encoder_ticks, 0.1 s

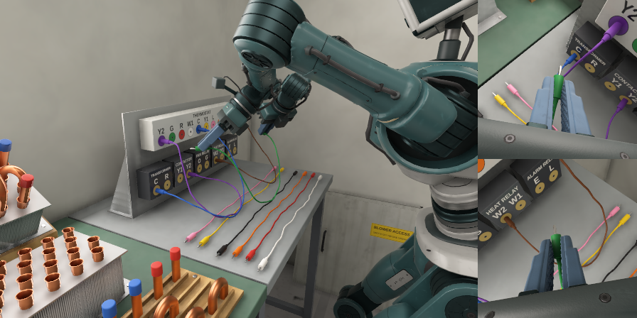R joints 117 17 -113 111 -107 94 -55, 484 -106 1046, 58 -40 -71, -56 -83 1, 10. L joints 120 32 -118 112 -112 87 -67, 522 196 1060, 58 40 -71, 56 -83 -2, 10. Torso joints 393. Base. Camera 118 815 1253, 42 -86 -30, -89 -45 2
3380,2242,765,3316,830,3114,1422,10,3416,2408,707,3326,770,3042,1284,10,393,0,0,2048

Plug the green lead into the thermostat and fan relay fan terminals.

3372,2204,786,3301,803,3069,1367,0,3418,2409,719,3296,757,2967,1180,0,393,0,0,2048
